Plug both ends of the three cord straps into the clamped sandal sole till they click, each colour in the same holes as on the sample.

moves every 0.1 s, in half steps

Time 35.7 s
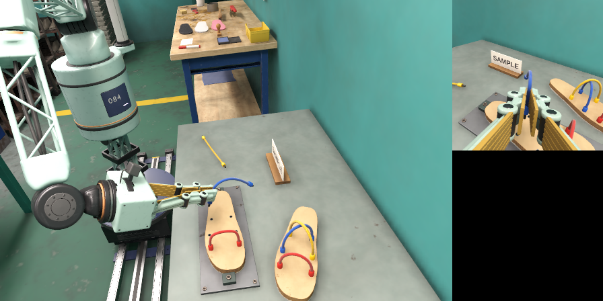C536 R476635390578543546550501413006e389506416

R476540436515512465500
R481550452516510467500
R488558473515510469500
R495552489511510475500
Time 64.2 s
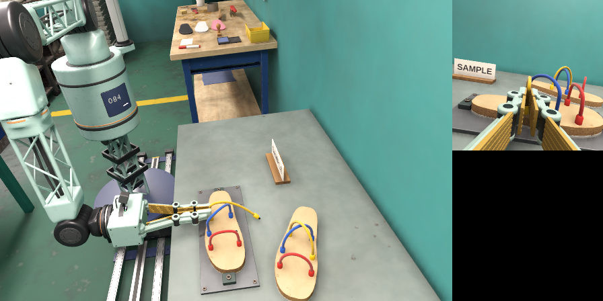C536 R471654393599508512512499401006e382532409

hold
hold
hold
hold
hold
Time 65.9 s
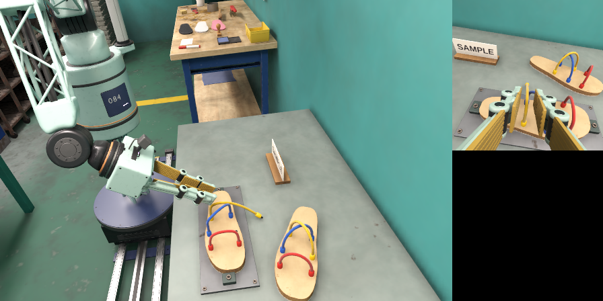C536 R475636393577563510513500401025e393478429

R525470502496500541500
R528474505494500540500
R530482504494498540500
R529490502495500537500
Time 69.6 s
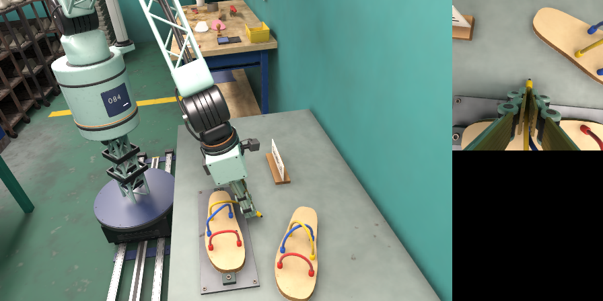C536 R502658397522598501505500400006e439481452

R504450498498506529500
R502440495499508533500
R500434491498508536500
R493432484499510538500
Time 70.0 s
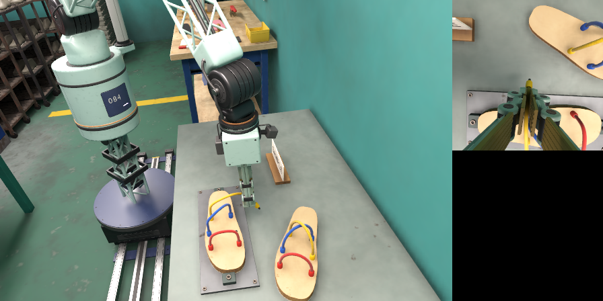C536 R503646396501600501500501400006e445479459

R484436474499512538500
R474456461501514537500
R465478454503516536500
R460506450502518534500
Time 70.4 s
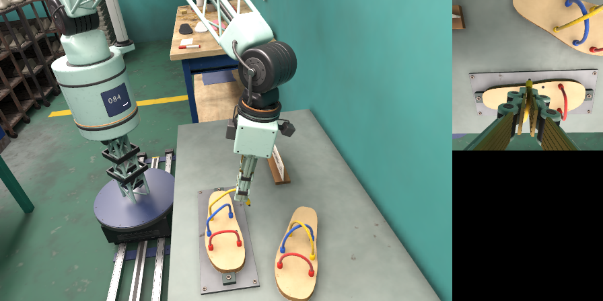C536 R499636390480598502491501400006e450487458

R464528453503518531500
R476544465504518529500
R487554480502518525500
R495546493499514518500
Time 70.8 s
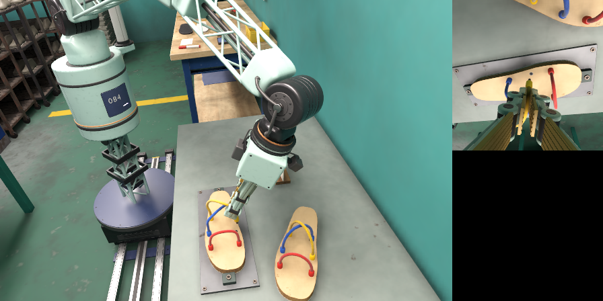C536 R492641382461592511477502403006e455514450

R500530500498508510500
R500514500500504504500
hold
hold
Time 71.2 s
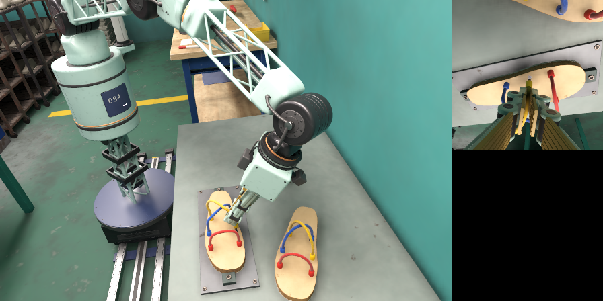C536 R492647381456589513471500404006e457523449

hold
hold
hold
R501506502499500498500
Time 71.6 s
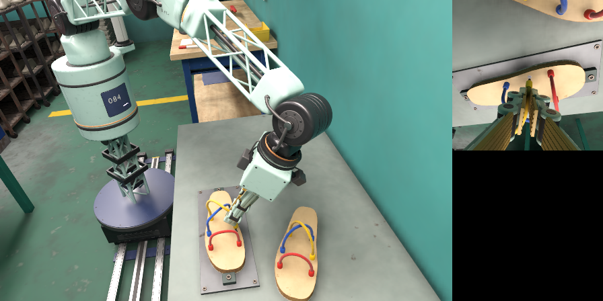C536 R492647381456589513471500404006e457523449

R501512502
R500514500499500498500
R500512500
R498512501
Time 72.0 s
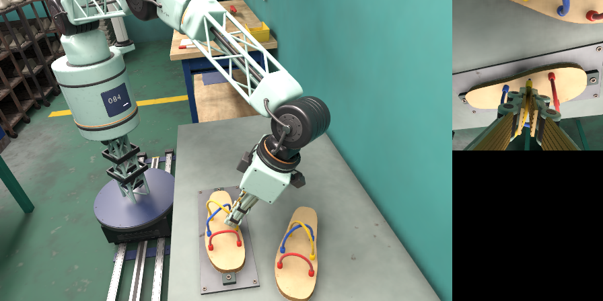C536 R492650381457589513471500404006e457523449

R498516501
R498520501
R498524501
R496526502
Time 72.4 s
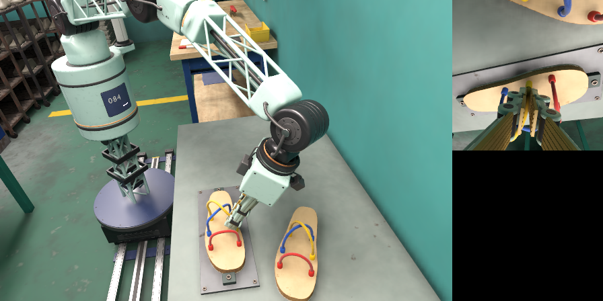C536 R492652381457589513471500404006e457525449

R495528502
R495526502
R495524502
R496516502
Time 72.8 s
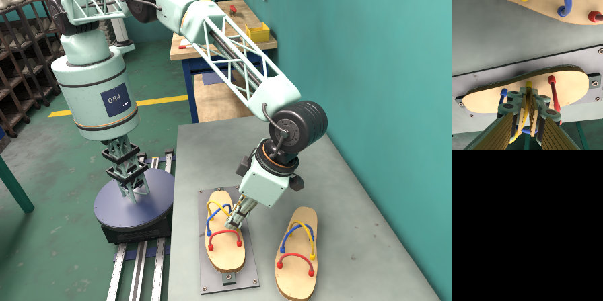C536 R492652381457590513471500404006e456525449

R499508503
R501504502500500500500
R501500502
hold
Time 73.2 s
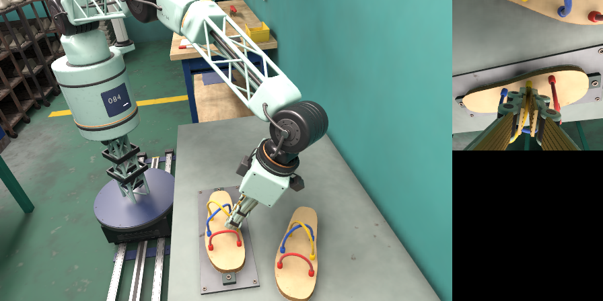C536 R492652381457590513471500404006e457524449

hold
R500500500500500500524
hold
hold
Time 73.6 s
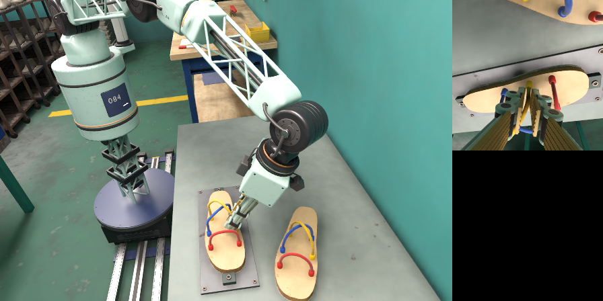C536 R492652381457589513471500404018e457524449

hold
hold
hold
hold
R505490498
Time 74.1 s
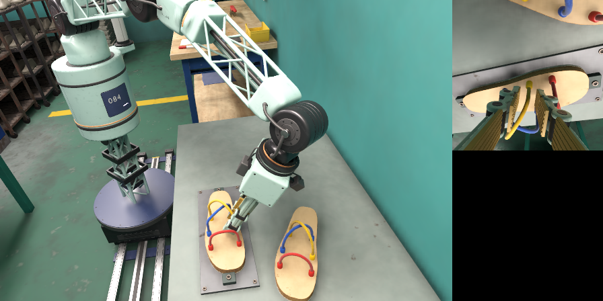C536 R492652381457590513471500404030e457524449

R512474497
R517448495501500497500
R521424493499500494500
R517408495497500488500
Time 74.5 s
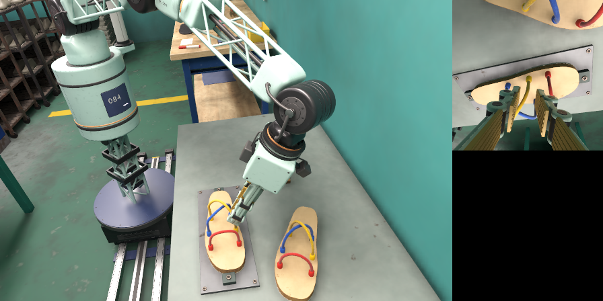C536 R496639380460591512471500404030e456519450

R510404498495500485500
R502412499495500483500
R500426500497502484500
R498450501499502487500
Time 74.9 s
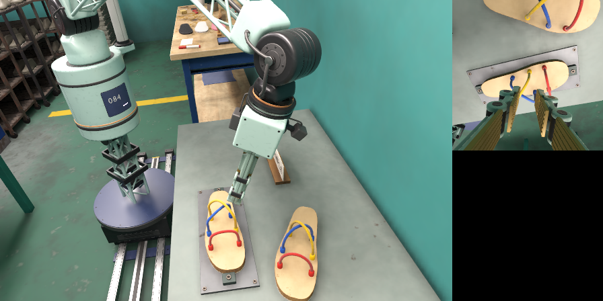C536 R497622380471595508471500404030e450495453

R497470499499500492500
R498486501
hold
hold
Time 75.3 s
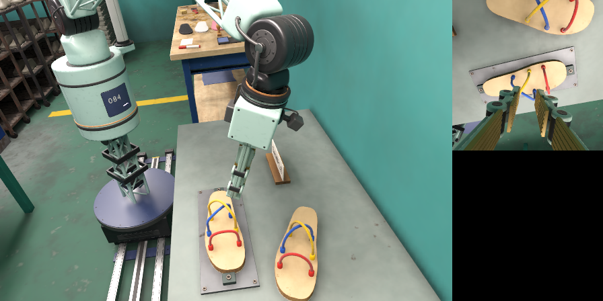C536 R496619380473596508472500404030e447489454

hold
hold
hold
hold
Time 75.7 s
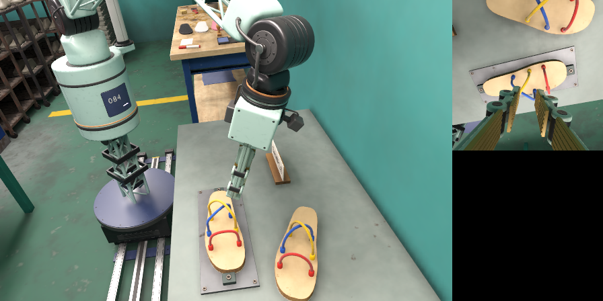C536 R496619380473596508471500404030e448490454

hold
hold
hold
hold
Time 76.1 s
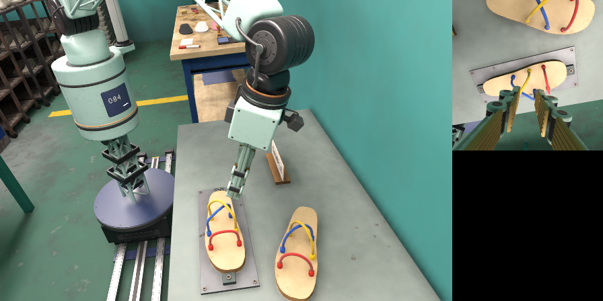C536 R496619380473596508471500404030e448490454

done
